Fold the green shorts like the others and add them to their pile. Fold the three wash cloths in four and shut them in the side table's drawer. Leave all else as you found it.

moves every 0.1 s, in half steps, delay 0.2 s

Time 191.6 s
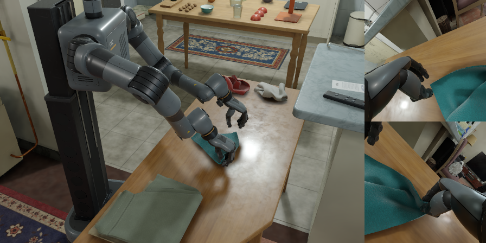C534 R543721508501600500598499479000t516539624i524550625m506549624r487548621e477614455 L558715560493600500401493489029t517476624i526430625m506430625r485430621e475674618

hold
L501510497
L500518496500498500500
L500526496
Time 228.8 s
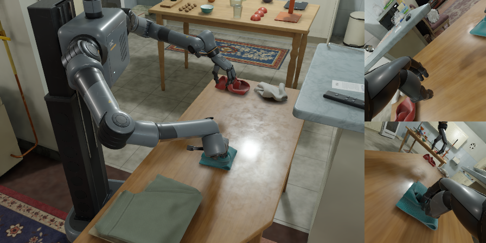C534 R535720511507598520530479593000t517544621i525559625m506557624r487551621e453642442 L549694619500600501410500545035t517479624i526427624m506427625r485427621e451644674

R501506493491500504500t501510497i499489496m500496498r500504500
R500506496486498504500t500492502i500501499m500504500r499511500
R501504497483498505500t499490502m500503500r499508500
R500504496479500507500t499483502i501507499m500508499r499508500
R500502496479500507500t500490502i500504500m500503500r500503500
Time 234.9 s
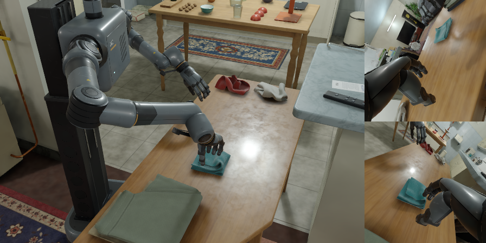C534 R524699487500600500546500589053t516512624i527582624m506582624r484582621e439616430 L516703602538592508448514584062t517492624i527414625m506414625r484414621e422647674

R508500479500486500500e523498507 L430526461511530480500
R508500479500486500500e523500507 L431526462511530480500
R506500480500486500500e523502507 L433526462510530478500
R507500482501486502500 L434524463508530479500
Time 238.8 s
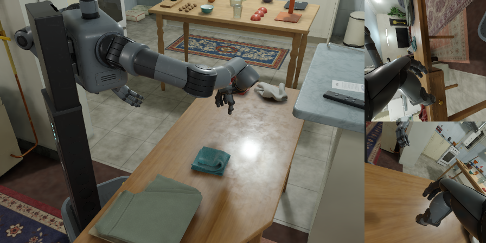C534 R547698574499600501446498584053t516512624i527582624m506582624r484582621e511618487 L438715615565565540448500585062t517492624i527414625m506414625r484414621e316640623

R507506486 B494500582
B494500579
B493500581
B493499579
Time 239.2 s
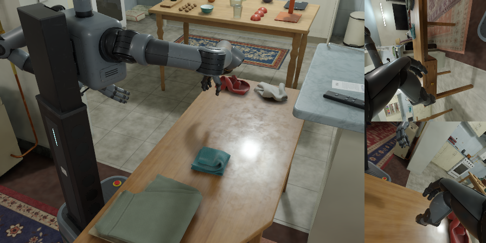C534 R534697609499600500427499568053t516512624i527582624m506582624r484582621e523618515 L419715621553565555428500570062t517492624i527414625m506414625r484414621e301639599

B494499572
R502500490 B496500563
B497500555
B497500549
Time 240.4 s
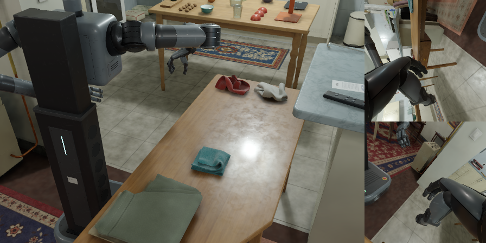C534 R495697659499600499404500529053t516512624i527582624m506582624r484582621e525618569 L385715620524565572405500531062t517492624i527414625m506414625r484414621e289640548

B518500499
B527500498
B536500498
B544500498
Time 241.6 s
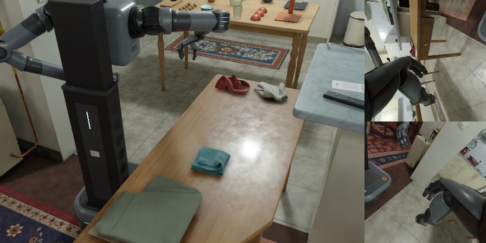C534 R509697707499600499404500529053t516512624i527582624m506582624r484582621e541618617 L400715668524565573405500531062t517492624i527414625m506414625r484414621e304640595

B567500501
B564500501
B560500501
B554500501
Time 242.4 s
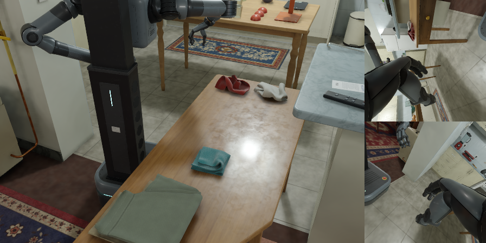C534 R526697760499600499404499528053t516512624i527582624m506582624r484582621e557620676 L417715720523564573405500530062t517492624i527414625m506414625r484414621e320642653

B513500500
hold
B500500497
B499500491
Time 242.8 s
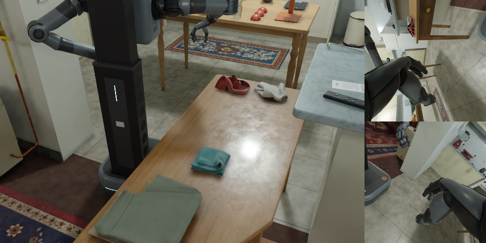C534 R528697768499600499404500528053t516512624i527582624m506582624r484582621e559620682 L419716729523565573405500530062t517492624i527414625m506414625r484414621e322642659

B500500483
B500500476
B500500469
R502502499 B500500462
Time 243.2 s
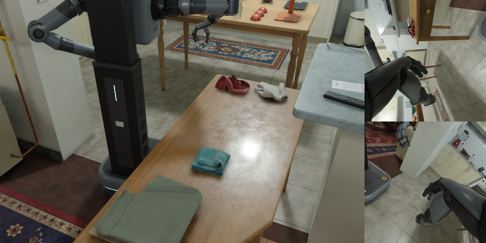C534 R530696765500600500405500531053t516512624i527582624m506582624r484582621e559620679 L421715728525564572406501533062t517492624i527414625m506414625r484414621e322642662

R502500499 B500500457
R503502501500502500500 B500500452
L503502503500502500500 B500500447
B500500441
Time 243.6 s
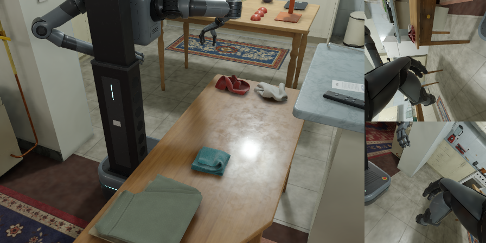C534 R543696751499600500409500543053t516512624i527582624m506582624r484582621e561620660 L430715729534564568410500544062t517492624i527414625m506414625r484414621e324642677

B500500435
R502500499 L500500500 B500500431
B500500428
B500500425
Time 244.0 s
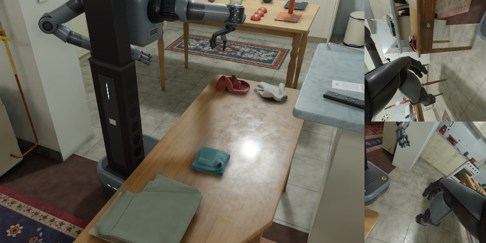C534 R556697733499600500418500557053t516512624i527582624m506582624r484582621e560620642 L441715728545564562419500558062t517492624i527414625m506414625r484414621e327642693

B500500422
B501500418
B501500415
L503502501 B500500412
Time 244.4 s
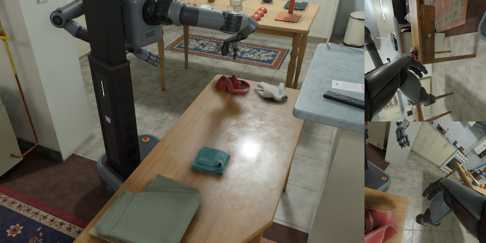C534 R569696703499600500432500573053t516512624i527582624m506582624r484582621e553620613 L456715724557564551434500575062t517492624i527414625m506414625r484414621e337642714

B500500412
R500502500 B500500413
B500500413
B500500414
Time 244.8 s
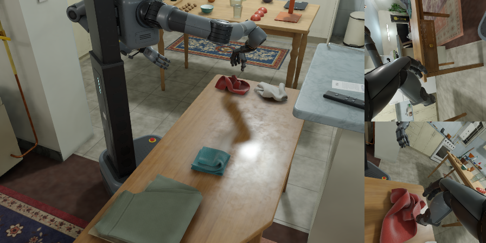C534 R576697666499600500453500588053t516512624i527582624m506582624r484582621e538620584 L472715715568564535455500589062t517492624i527414625m506414625r484414621e354642736

L495502504500500500500 B500500416
B500500418
L501500502 B500500419
B500500421
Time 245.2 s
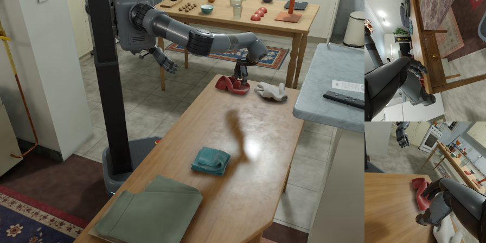C534 R572697624499600500480500598053t516512624i527582624m506582624r484582621e509619554 L486715701575564514482500598062t517492624i527414625m506414625r484414621e382642756

B500500424
B500500428
B500500433
B500500437
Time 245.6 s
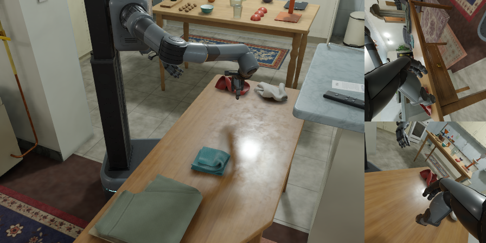C534 R561697593499600501503499600053t516512624i527582624m506582624r484582621e483619539 L494715687576565496505500600062t517492624i527414625m506414625r484414621e405641765

B500500443
B500500447
L500502504 B500500454
B500500459
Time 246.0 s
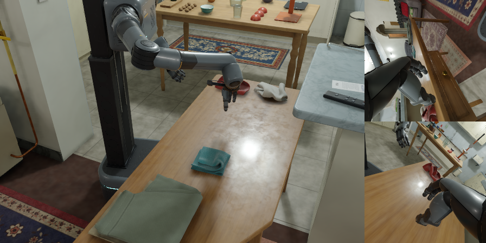C534 R548697572499600501519499598053t516512624i527582624m506582624r484582621e466619533 L498715676575565484521500598062t517492624i527414625m506414625r484414621e420641767

R502500504 B500500465
B501500472
R502500504 B501500478
B500500485
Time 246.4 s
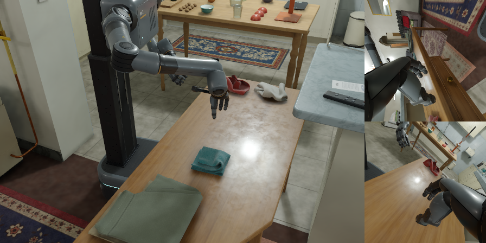C534 R536697558500600501531499595053t516512624i527582624m506582624r484582621e450619529 L500715668572565474533500594062t517492624i527414625m506414625r484414621e433641767

R502500504 B500500491
R502500504
hold
hold
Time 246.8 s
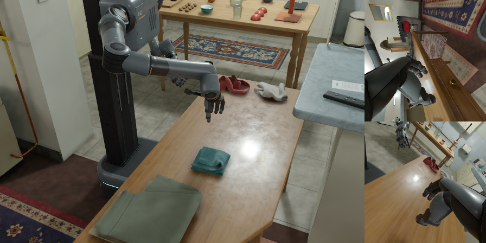C534 R531697553500600501536499593053t516512624i527582624m506582624r484582621e443619529 L500715664571565471538500592062t517492624i527414625m506414625r484414621e439641767

hold
hold
R501504493498500501500 L500514500498500496500i500501500r500503500
R504510483 L501528497497502493500t500492500i500505500m500503500
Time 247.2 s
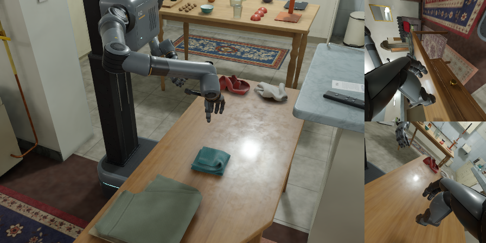C534 R532697553500600501536500593053t516512624i527582624m506582624r484582621e444620529 L500715664571565471538500592062t517492624i527414625m506414625r484414621e439641767

R507514475496500502500 L502540495496502491500t500498500i500503500m500502500r500502500
R509518470495502502500 L503548492495502489500t500492500i500505500m500503500r500501500
R508520464493502503500 L506556489494504485500t500501500i500499500
R508522457492502501500 L510560487493504484500i500499500
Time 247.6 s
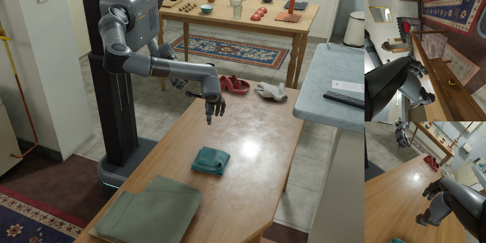C534 R532699549499600499536501593053t516512624i527582624m506582624r484582621e445621529 L500720664573561469539500592055t517488624i527418625m506416625r484417621e435645763

R509522457492500501500 L511560486492504486500
R509524455493500503500 L512560484492504486500
R509524457493502503500 L517560484493502484500
R509522457492502501500 L521556482492500482500
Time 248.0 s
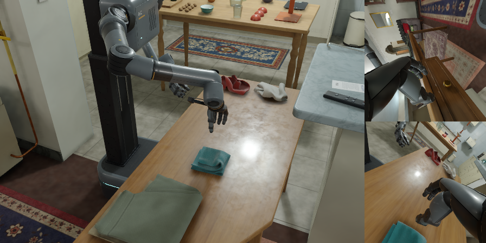C534 R534703540497600494537507593053t516512624i527582624m506582624r484582621e448623530 L502732660579551464541500591055t517488624i527417625m506417625r484417621e430655753

R509520461492502501500 L521550482493500484500
R507518466492502501500 L521546484494500485500
R506516473495500502500 L520536487495500489500
R505510481496500502500 L518526490496500491500
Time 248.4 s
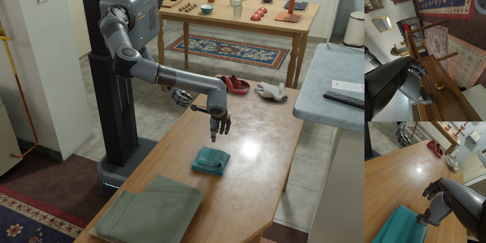C534 R536708530495599489538512592053t516512624i527582624m506582624r484582621e453627532 L507745656584536461542500591055t517489624i527417625m506417625r484417621e429668738

R502504490 L511514495
hold
R502500504
hold
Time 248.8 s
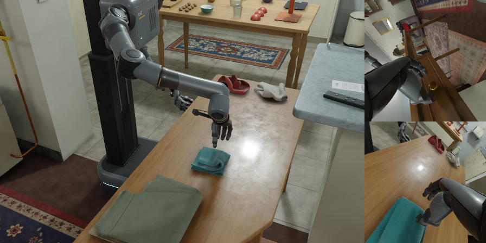C534 R537710526494599487538515591053t516512624i527582624m506582624r484582621e455628533 L510749654586531460542500591055t517489624i527417625m506417625r484417621e431671734

hold
hold
R501498502 L500500504
R502498504 L501500506
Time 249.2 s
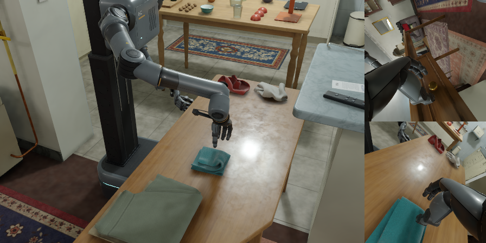C534 R537710526494599486538515591053t516512624i527582624m506582624r484582621e455628533 L510749654586531460542500591055t517489624i527417625m506417625r484417621e431671734

hold
hold
R498500501
hold
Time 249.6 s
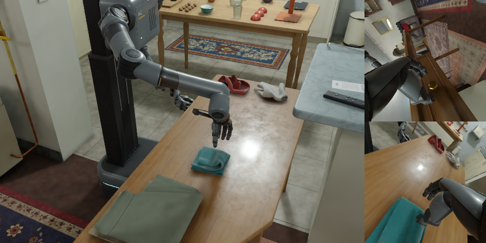C534 R537710526494599486538515591053t516512624i527582624m506582624r484582621e455628533 L510749655586531460542500591055t517489624i527417625m506417625r484417621e431671734

L502502499t500499500i500501500m500501500r500501500
L508504494t500494500i500504500m500502500
L516508491t500500499i500501500m500501500r500503500
L519510489t501491499i500505500m500503499
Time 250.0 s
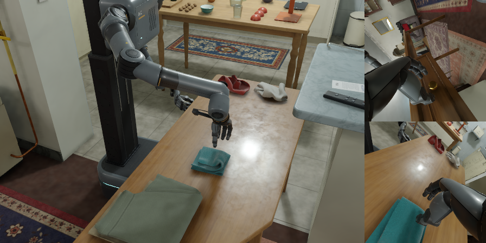C534 R537710526494599486538515591053t516512624i527582624m506582624r484582621e455628533 L510749654586531460542500591054t517489624i527418625m506417625r484417621e431671734

L519510489t500499500i500502500m500502500
L519510489t500495500i500503500r500502500
L519510489t500489499i499507500m500504500r500503500
L518508490t500501500i500501500m500501500
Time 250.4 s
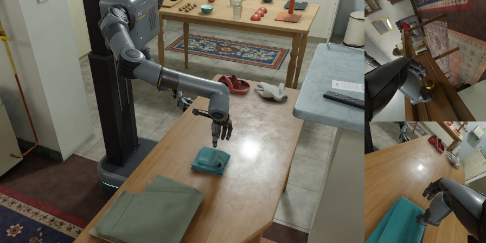C534 R537710526494599486538515591053t516512624i527582624m506582624r484582621e455628533 L514751652586531460542500591045t517483623i526422625m506420624r484420621e434673732

L512506493t500503500m500502500
hold
Li500499500
hold
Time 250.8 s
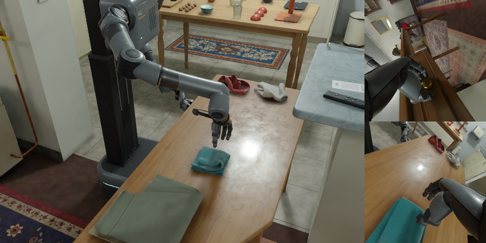C534 R537710526494599486538515591053t516512624i527582624m506582624r484582621e455628533 L518753650586531460542500591043t517483623i526423625m506422625r485422621e438676730

hold
Lt500495500i500505500m500505500r500505500
hold
Lm500505500r500505500
Lt500496500i500505500m500505500r500505500
Li500505500m500505500r500505500
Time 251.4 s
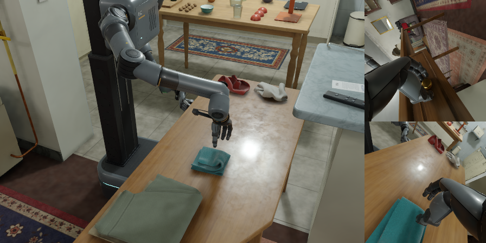C534 R537710526494599486538515591053t516512624i527582624m506582624r484582621e455628533 L518753650586531460542500591036t517480623i526427625m506427625r485426621e438676730

Lt500497500m500505500r500505500
Lt500497500i500505500m500505500r500505500
Lt500496500i500505500m500505500r500505500
Lt500499500m500505500r500505500
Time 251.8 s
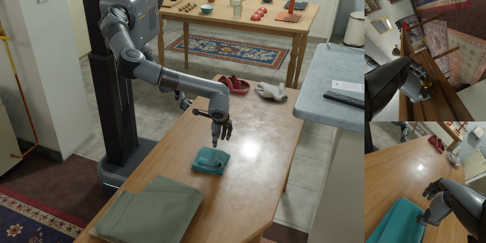C534 R537710526494599486538515591053t516512624i527582624m506582624r484582621e455628533 L518753650586531460542500591028t517477623i525432625m506432625r485431621e438676730

Lt500501500m500505500r500505500
Li500499500m500505500r500505500
Lm500505500r500505500
Lm500505500r500505500
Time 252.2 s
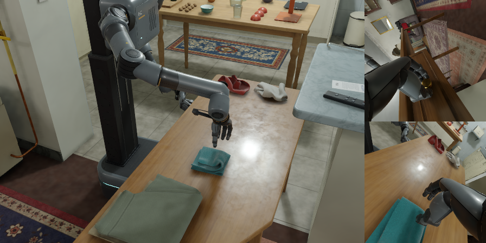C534 R537710526494599486538515591053t516512624i527582624m506582624r484582621e455628533 L517753650586531460542500591023t517476624i525435625m506438625r486438621e438676730

Lm500506500r500505500
Li500501500m500506499r500505500
R502500504 Lt500498500m500504499r500503500
Lt501488498i499506499m500504498r500501500
